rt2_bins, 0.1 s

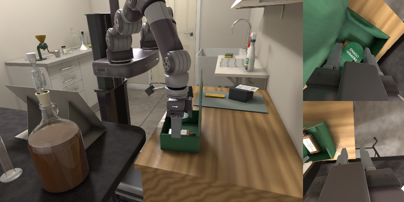R 428 -496 172, 0 -1 -100, 17 -98 1, 34. L 397 -297 121, 17 -28 -94, -86 -51 0, 56. Base. Camera 578 -1034 519, -37 84 -40, 92 38 -5

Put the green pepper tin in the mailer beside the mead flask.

0 128 128 128 128 128 128 162 130 118 128 128 128 122 116 128 128 128
